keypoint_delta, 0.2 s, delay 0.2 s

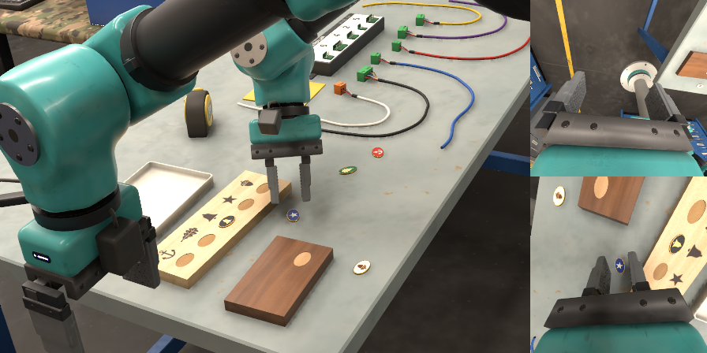R -19 593 932, 0 86 -51, -100 -1 -2, 30. L -182 448 547, 0 100 0, 50 0 87, 94. Camera 1452, -5 52 86, 100 9 0

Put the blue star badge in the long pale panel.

R501507496501501501501501501
